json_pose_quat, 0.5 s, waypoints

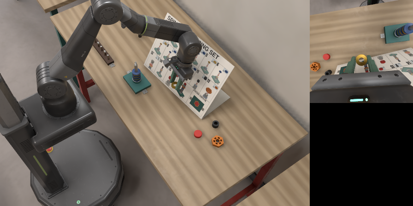R 515 -252 995, -27 1 -96, 6 100 0, 35. Base. Camera -72 -977 2249, 30 46 -83, 83 -55 0
{"arm": {"position": [0.515, -0.252, 0.995], "rotation": [0.134, -0.030, -0.991, -0.003], "gripper": 0.035}, "base": [0.000, 0.000, 0.000]}

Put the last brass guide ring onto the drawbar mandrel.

{"arm": {"position": [0.441, -0.082, 1.031], "rotation": [0.134, -0.024, -0.991, -0.003], "gripper": 0.029}}
